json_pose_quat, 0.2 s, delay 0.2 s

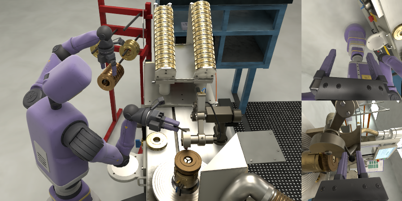R 321 -331 253, 35 -94 -1, 0 -1 100, 18. L 378 112 263, 0 0 -100, 0 -100 0, 68. Camera -289 -805 1027, 54 53 -65, 70 -72 -1
{"right": {"position": [0.321, -0.331, 0.253], "rotation": [0.691, 0.701, 0.126, 0.128], "gripper": 0.018}, "left": {"position": [0.378, 0.112, 0.263], "rotation": [0.001, -1.000, -0.001, 0.001], "gripper": 0.068}}

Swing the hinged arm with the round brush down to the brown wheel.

{"right": {"position": [0.321, -0.331, 0.252], "rotation": [0.696, 0.697, 0.124, 0.124], "gripper": 0.036}, "left": {"rotation": [0.001, -1.000, -0.001, 0.000]}}
